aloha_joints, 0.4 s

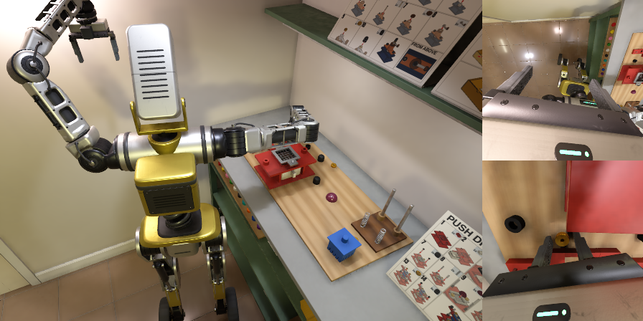R joints 59 76 -76 69 90 -72 142, 397 -565 28, 0 0 -100, -50 87 0, 40. L joints 168 25 -135 71 151 -115 31, 343 212 567, 0 0 -100, 0 -100 0, 110. Torso joints 476. Base. Camera -737 -117 987, 74 -12 -66, -16 -99 0
[2.929, 0.433, -2.353, 1.233, 2.635, -2.015, 0.546, 1.00, 1.026, 1.331, -1.334, 1.202, 1.563, -1.252, 2.473, 0.36, 0.476, 0.000, 0.000, 0.000]

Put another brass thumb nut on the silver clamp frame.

[2.929, 0.433, -2.353, 1.233, 2.635, -2.015, 0.546, 1.00, 1.020, 1.330, -1.335, 1.200, 1.564, -1.245, 2.476, 0.36, 0.476, 0.000, 0.000, 0.000]
